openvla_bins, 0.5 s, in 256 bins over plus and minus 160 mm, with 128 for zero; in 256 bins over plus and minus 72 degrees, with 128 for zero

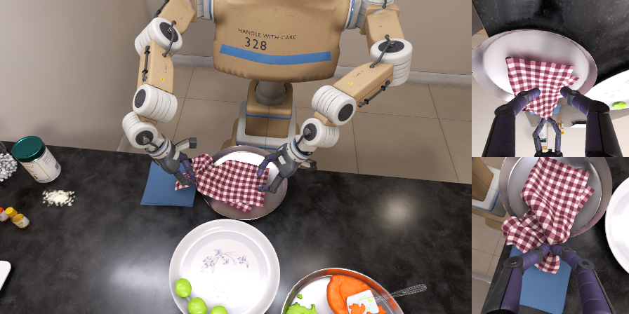R -125 54 950, 39 49 78, 15 80 -58, 0, tips 0 -9 146, 0 7 146. L 71 65 944, -52 51 68, 3 81 -58, 32, tips 0 24 146, 0 -24 146. Camera 867, 0 -59 -81

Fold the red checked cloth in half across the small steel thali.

128 128 128 128 128 128 0 128 128 128 128 128 128 129 131 118 128 133 136 65 128 128 128 128 128 128
